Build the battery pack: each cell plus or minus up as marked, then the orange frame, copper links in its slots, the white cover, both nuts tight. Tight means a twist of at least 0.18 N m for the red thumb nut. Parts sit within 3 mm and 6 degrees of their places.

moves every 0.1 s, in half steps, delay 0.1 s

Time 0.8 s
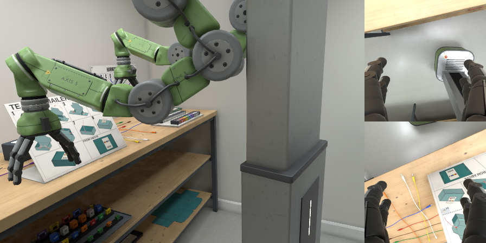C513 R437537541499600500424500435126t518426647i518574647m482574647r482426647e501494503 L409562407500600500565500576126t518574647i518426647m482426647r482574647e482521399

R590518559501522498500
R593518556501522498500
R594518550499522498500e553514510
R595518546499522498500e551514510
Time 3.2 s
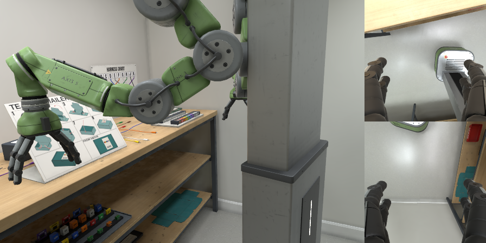C513 R566570560499600500411499545126t518426647i518574647m482574647r482426647e557523486 L409562407500600500565500576126t518574647i518426647m482426647r482574647e482521399

R587534445499532498500
R583536439498534499500
R579536437498534499500
R574538433499534498500
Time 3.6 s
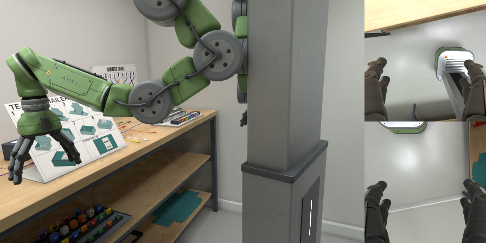C513 R587579546499600500427499568126t518426647i518574647m482574647r482426647e557528476 L409562407500600500565500576126t518574647i518426647m482426647r482574647e482521399

R571538428501536498500
R568540425501536498500
R562538425499536498500
R555538426498534499500
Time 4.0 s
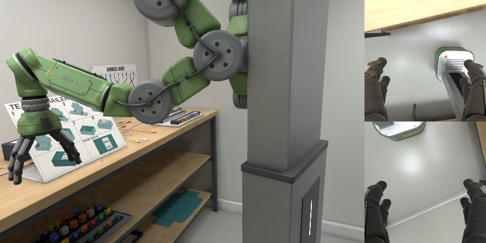C513 R600586532499600501445499584126t518426647i518574647m482574647r482426647e555531471 L409562407500600500565500576126t518574647i518426647m482426647r482574647e482521399

R546532438498528499500
R532522459499520498500
R516512478499512498500
R506504491
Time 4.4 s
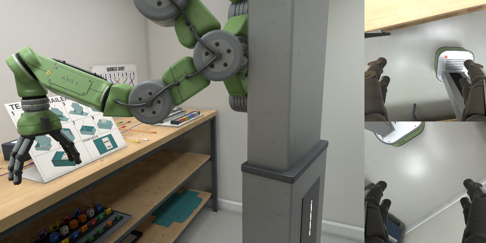C513 R609592520500600500462499592126t518426647i518574647m482574647r482426647e552533469 L409562407500600500565500576126t518574647i518426647m482426647r482574647e482521399

hold
hold
hold
Le498508501
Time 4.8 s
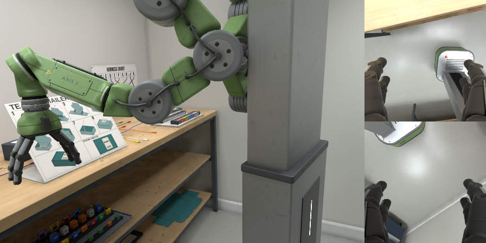C513 R609592520500600500463500593126t518426647i518574647m482574647r482426647e551533469 L409562407500600500565500576126t518574647i518426647m482426647r482574647e482521399

Re500494500 Le496514501
R501500498
hold
hold
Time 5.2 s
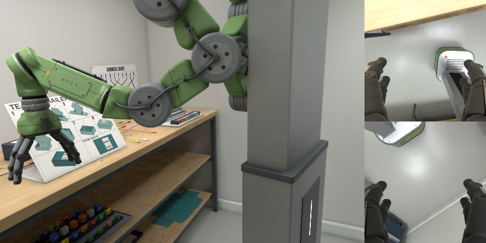C513 R609592520500600500463500593126t518426647i518574647m482574647r482426647e551532469 L409562407500600500565500576126t518574647i518426647m482426647r482574647e481523399

hold
B500501499
B501506495
B502515489
B504524482
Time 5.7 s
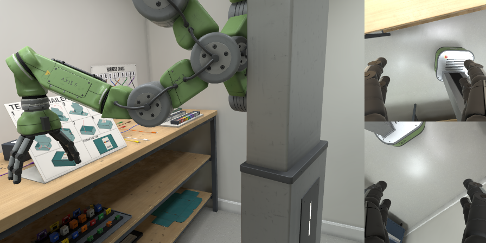C513 R609593517500600499464500593126t518426647i518574647m482574647r482426647e550532467 L407561408500600500566500575126t518574647i518426647m482426647r482574647e479523398

B505532475
B506539469
B508546464
B509551460
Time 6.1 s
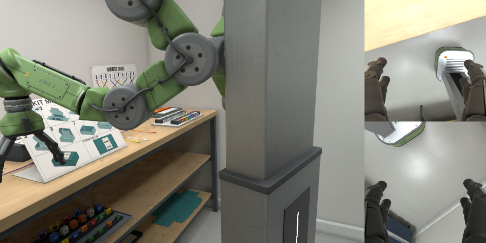C513 R605592502500600500471500596126t518426647i518574647m482574647r482426647e544532459 L395562408500600500572500570126t518574647i518426647m482426647r482574647e469523394

B510556456
B511560453
B512562451
B512562450
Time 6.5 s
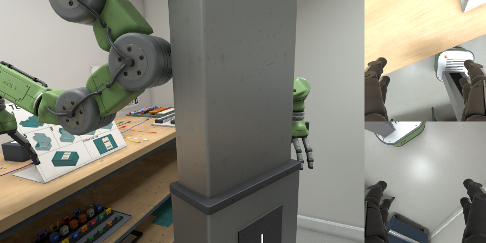C513 R595593477500600500485500599126t518426647i518574647m482574647r482426647e530532443 L375562412500600500580500559126t518574647i518426647m482426647r482574647e446523388

B512563449
B511562451
B511560453
B510556456
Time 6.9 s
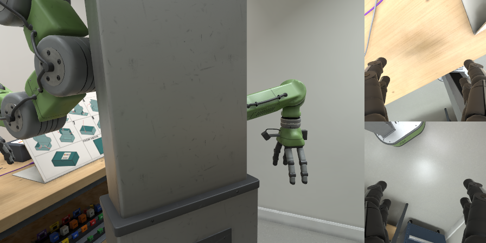C513 R580592451500600500500500600126t518426647i518574647m482574647r482426647e511532427 L353562420500600500589500547126t518574647i518426647m482426647r482574647e420523386

B509552459
B508547463
B507540468
B505532474
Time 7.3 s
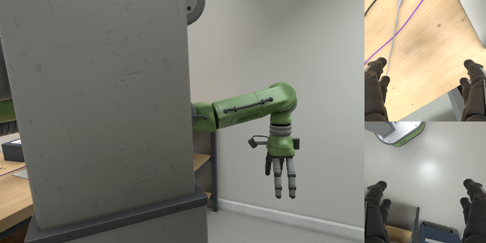C513 R566592432500600500512500599126t518426647i518574647m482574647r482426647e493532416 L336562429500600500593500536126t518574647i518426647m482426647r482574647e398523387

B504525481
B503517487
B501508493
hold
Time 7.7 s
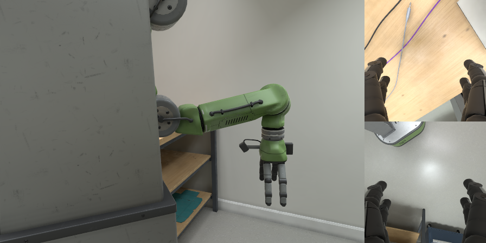C513 R558592424500600500517500599126t518426647i518574647m482574647r482426647e484533412 L329562434500600500595500530126t518574647i518426647m482426647r482574647e387523388

hold
hold
hold
hold
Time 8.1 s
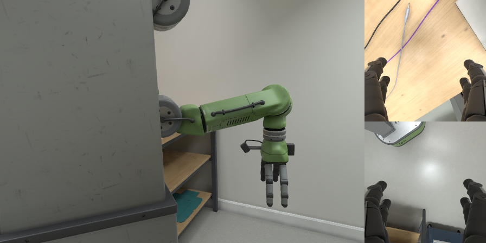C513 R560593424500600500517500599126t518426647i518574647m482574647r482426647e483532411 L330562434500600500595500530126t518574647i518426647m482426647r482574647e387523388

L488500505500506500500t500499500i500501500m500501500r500499500
L477498515500512500500t500493500i500507500m500507500r500493500
L464496527500520500500t500488500i500512500m500512500r500488500
L451496536500528500500t500491500i500507500m500507500r500493500e453486535
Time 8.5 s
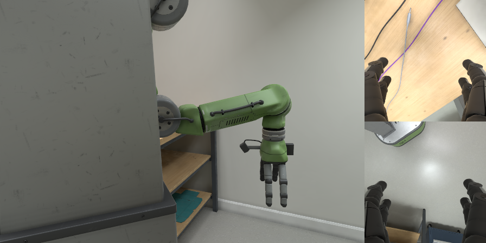C513 R559592424500600500517500599126t518426647i518574647m482574647r482426647e483532411 L325561437500600500598500522118t518567647i518433647m482433647r482567647e382523392

Re500498500 L443494543500532500500t500492502i500513503m500513503r500487503e448476540
L438494545502534501500t500504500i500501500m500501500r500499500e444478545
L436496547501536502500t500501499i500502499m500502499r500498499e442486546
L436494547501536502500t500500498
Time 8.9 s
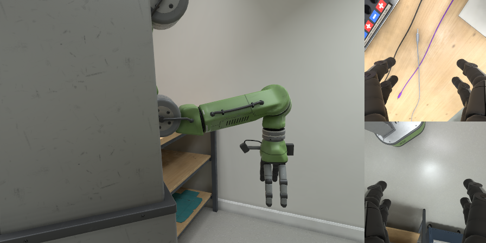C513 R559592424500600500517500598126t518426647i518574647m482574647r482426647e483533411 L312561447501600499600499496109t518565647i518440648m482440648r482560648e370518402

L437492547502536501500t500496500i500503500m500503500r500497500
L437492547502536501500t500482502i500525501m500525501r500475501
L437494547501536502500t500499500i500499500m500499500r500501500
L438494545501536502500
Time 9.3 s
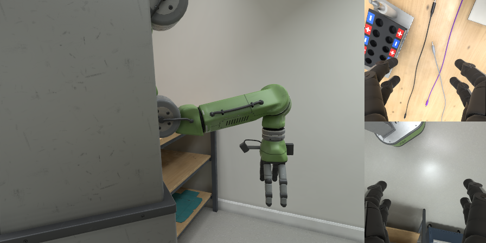C513 R559592424500600500517500599126t518426647i518574647m482574647r482426647e483533411 L299560456502600499596498473087t518554648i518451648m482451648r482549648e360515409

L438494545503536503500
L438494545503536503500
L440494544501534502500
L445492541501532502500
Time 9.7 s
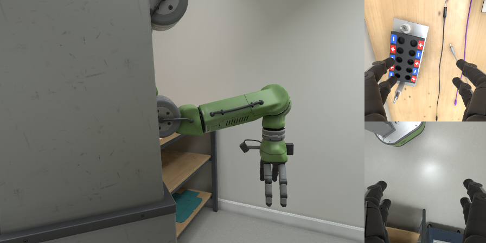C513 R559592424500600500517500599126t518426647i518574647m482574647r482426647e483533411 L286559466501600500586499449105t518561646i518440647m482440647r482560647e347510419

L459494530501524502500
L474496520501516502500
hold
L500498500
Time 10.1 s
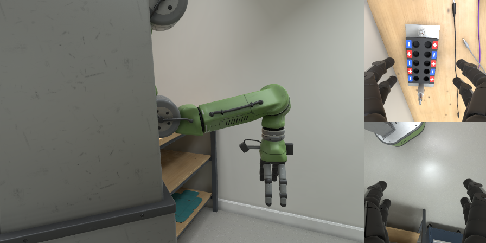C513 R559592424500600500517500599126t518426647i518574647m482574647r482426647e483533411 L277558472501600499576499435105t518561646i518439647m482439647r482561647e338502426

hold
L502498499
hold
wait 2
L504496499
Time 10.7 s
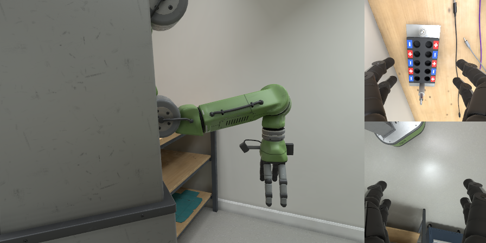C513 R559592424500600500517500598126t518426647i518574647m482574647r482426647e483533411 L277558472500600500576500436105t518561646i518439647m482439647r482561647e338502426

hold
hold
hold
L496506493
L487518486
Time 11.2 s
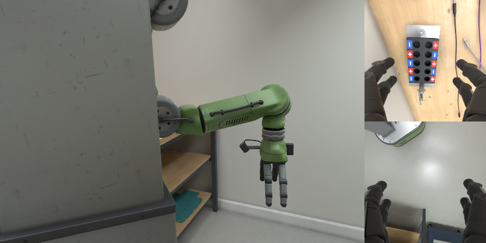C513 R559592424500600500517500598126t518426647i518574647m482574647r482426647e483533411 L277558472500600500576500436105t518561646i518439647m482439647r482561647e338502425

L476534481500502500500
L471550478
L478564484
L490572491
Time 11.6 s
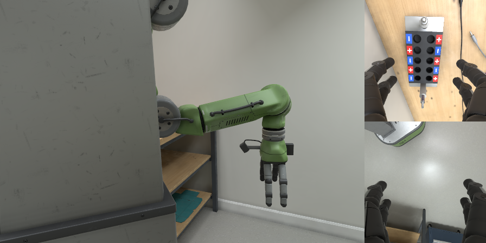C513 R559592424500600500517500599126t518426647i518574647m482574647r482426647e483533411 L273566469501600500576499435106t518561646i518439647m482439647r482561647e335503424

L499568496
L501560498
L502548499
L502534499
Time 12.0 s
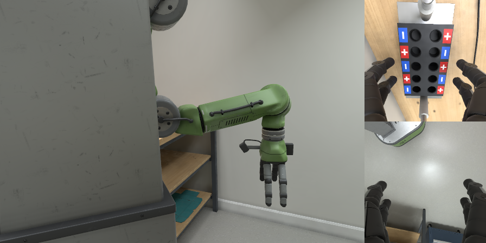C513 R559592424500600500517500599126t518426647i518574647m482574647r482426647e483533411 L271581468501600499576499435106t518561646i518439647m482439647r482561647e333504425

L502522501
L502512501
L502504499
hold
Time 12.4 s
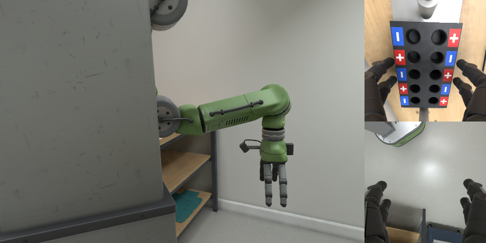C513 R559592424500600500517500599126t518426647i518574647m482574647r482426647e483533411 L271587468501600500576499435106t518561646i518439647m482439647r482561647e332502426

hold
Lt500497500i500502500m500502500r500498500
Lt500491500i500508500m500508500r500492500
Lt500488500i500511500m500511500r500489500
Lt500494500i500501500m500501500r500499500
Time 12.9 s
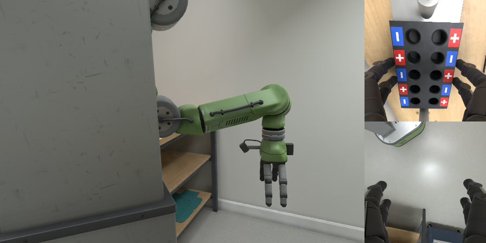C513 R559592424500600500517500599126t518426647i518574647m482574647r482426647e483533411 L271587468500600500576500435092t518554646i518445647m482445647r482554647e332502426

Lt500495501i500511501m500511501r500489501
Lt500481500i500531498m500531498r500470498
Lt500467497i500550491m500550491r500451491
Lt500466496i500550490m500550490r500450490
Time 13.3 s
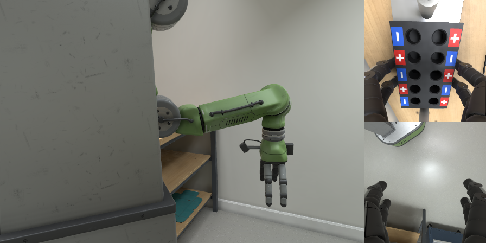C513 R559592424500600500517500599126t518426647i518574647m482574647r482426647e483533411 L271587468500600500576500435088t518552647i518448647m482448647r482552647e332502426

Lt500466495
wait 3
R502500499
R502490499e500488500 L502488499e505502497
R502474499e500474500 L502472499e505488497
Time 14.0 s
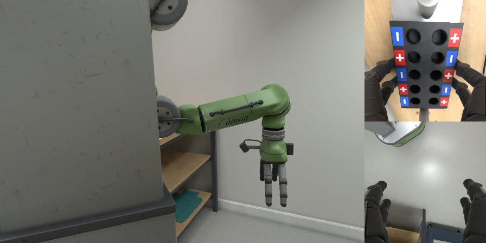C513 R559592424500600500517500599126t518426647i518574647m482574647r482426647e483533411 L271587468501600500576499435087t518551647i518448647m482448647r482551647e332502426

R502464499e500466500 L502454499e503472497
R505466497e500462500 L500442500e500456500
R505480495e498470499 L502444499e500464500
R505494497 Le498478501
